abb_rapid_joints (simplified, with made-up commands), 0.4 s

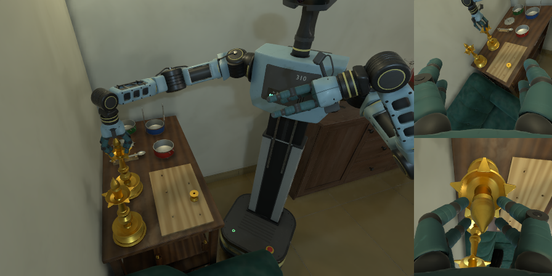R joints 62 54 -46 55 65 -97 -152, 536 -509 259, 0 0 -100, -82 57 0, 39, tips 18 -27 131, 19 27 131, -19 27 131, -19 -27 131. L joints 66 40 -26 117 -79 82 -125, 425 48 571, 19 -83 -53, -91 6 -42, 112, tips 19 66 131, 19 -66 131, -19 -66 131, -19 66 131. Torso joints 813. Base. Camera 980 155 867, -69 -40 -60, -52 86 2
T_ROB_R: MoveAbsJ [62.1,54.1,-45.9,55.2,64.6,-97.1,-151.9], v10, fine, tool0;
T_ROB_R: g_MoveTo 38.5;
T_ROB_R: Set_thumb [18.1,-27.4,131.1];
T_ROB_R: Set_index [18.6,27.3,131.4];
T_ROB_R: Set_middle [-18.6,26.8,131.1];
T_ROB_R: Set_ring [-18.6,-26.7,131.1];
T_ROB_L: MoveAbsJ [65.7,39.6,-26.4,117.1,-79.4,82.2,-125.3], v10, fine, tool0;
T_ROB_L: g_MoveTo 111.7;
T_ROB_L: Set_thumb [18.6,66.1,131.0];
T_ROB_L: Set_index [18.6,-66.2,131.0];
T_ROB_L: Set_middle [-18.6,-66.2,131.0];
T_ROB_L: Set_ring [-18.6,66.2,131.0];
Set_torso [812.5];
Set_base [0.0,0.0,0.0];

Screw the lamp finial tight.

T_ROB_R: MoveAbsJ [61.9,54.5,-46.0,55.9,65.1,-97.1,-157.3], v10, fine, tool0;
T_ROB_R: g_MoveTo 38.1;
T_ROB_R: Set_thumb [18.1,-27.2,131.1];
T_ROB_R: Set_index [18.6,27.0,131.3];
T_ROB_R: Set_middle [-18.6,26.8,131.4];
T_ROB_R: Set_ring [-18.6,-26.7,131.4];
Set_base [-0.1,0.2,0.0];
